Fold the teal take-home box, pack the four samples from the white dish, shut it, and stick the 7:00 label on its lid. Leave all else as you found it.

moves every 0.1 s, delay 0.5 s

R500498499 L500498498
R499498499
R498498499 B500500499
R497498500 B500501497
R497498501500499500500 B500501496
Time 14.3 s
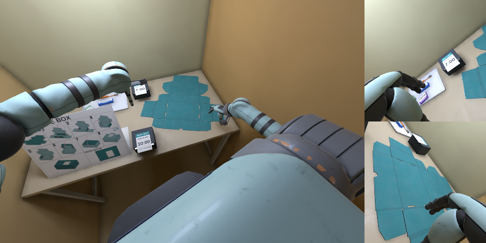C556 R542662365500600500445500584081t513490603i518589604m503590605e594604285 L434616360500600500555500416080t513510603i518411604m503411605e410555277 E467556

R496498501 B500501495
R495498501500498500500 B500502493
R494499502 B500502492
R493498503501498500500 B499502491
R492498504501498500500 B499502490
R492498504500498500500 B500503489
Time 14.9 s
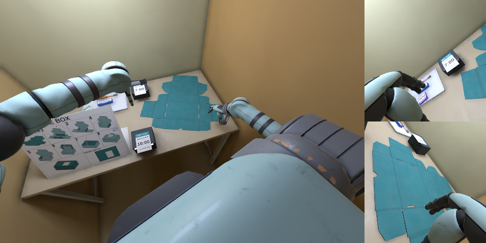C556 R541662366500600500445500583081t513490603i518589604m503590605e593604286 L434616360500600500555500416080t513510603i518411604m503411605e410555277 E467556

R490498504500497500500 B500503488
R489498505500497500500 B500503486
R489498506500497500500 L499499499 B499504485
R488498506500497500500 B499504485
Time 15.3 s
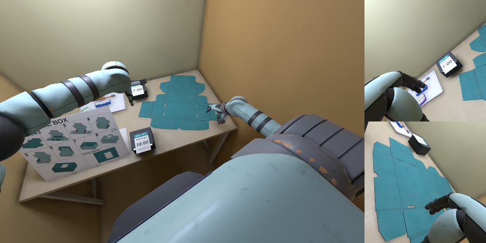C556 R539662367500600500442500582081t513490603i518589604m503590605e592605288 L434616360500600500555500416080t513510603i518411604m503411605e411555277 E467556

R487498505500497500500 B500504484
R486498505500497500500 B500504482
R485498506501496500500 B499505481
R485498507501496500500 B499505481
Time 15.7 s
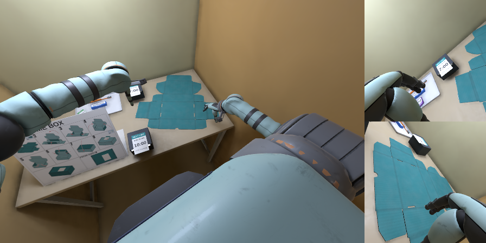C556 R534662370500600500439500579081t513490603i518589604m503590605e590605292 L434616360500600500555500416080t513510603i518411604m503411605e410555277 E467556

R484498506500496500500 B500505480
R483498506500496500500 B500505479
R482498507500496500500 B499505479
R482498506500496500500 B499505479
